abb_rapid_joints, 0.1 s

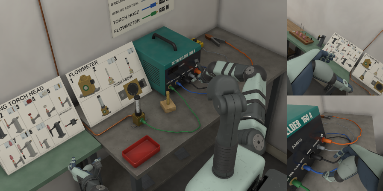R joints 141 60 11 80 38 10 45, 553 -608 130, 73 10 -67, -15 -94 -30, 32, tips 13 8 104, 12 70 105, 5 37 62, -8 33 55. L joints 148 84 46 139 29 26 21, 491 200 296, 51 -83 -23, -83 -54 12, 81, tips 13 10 103, 18 -89 104, 3 -89 105, -11 -90 102. Torso joints 723. Base. Camera -272 686 1322, 52 -56 -65, -76 -65 -6
T_ROB_R: MoveAbsJ [141.3,60.2,11.2,79.9,38.3,9.6,44.9], vmax, fine, tool0;
T_ROB_R: g_MoveTo 32.3;
T_ROB_R: Set_thumb [12.7,8.4,104.1];
T_ROB_R: Set_index [12.4,69.9,105.2];
T_ROB_R: Set_middle [4.7,36.7,62.4];
T_ROB_R: Set_ring [-8.3,33.4,55.3];
T_ROB_L: MoveAbsJ [148.4,83.6,45.7,138.8,29.5,25.5,21.5], vmax, fine, tool0;
T_ROB_L: g_MoveTo 80.6;
T_ROB_L: Set_thumb [12.6,10.3,103.3];
T_ROB_L: Set_index [17.8,-89.0,104.3];
T_ROB_L: Set_middle [3.4,-89.5,105.3];
T_ROB_L: Set_ring [-10.6,-90.1,102.1];
Set_torso [723.4];
Set_base [0.0,0.0,0.0];

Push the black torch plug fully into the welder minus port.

T_ROB_R: MoveAbsJ [155.9,65.6,6.2,92.4,44.9,15.8,43.0], vmax, fine, tool0;
T_ROB_R: g_MoveTo 33.2;
T_ROB_R: Set_thumb [12.8,7.7,104.1];
T_ROB_R: Set_index [12.4,70.3,105.2];
T_ROB_R: Set_middle [4.7,36.8,62.6];
T_ROB_R: Set_ring [-8.3,33.3,55.4];
T_ROB_L: MoveAbsJ [148.4,83.3,45.7,138.6,29.6,25.5,21.7], vmax, fine, tool0;
Set_torso [722.6];
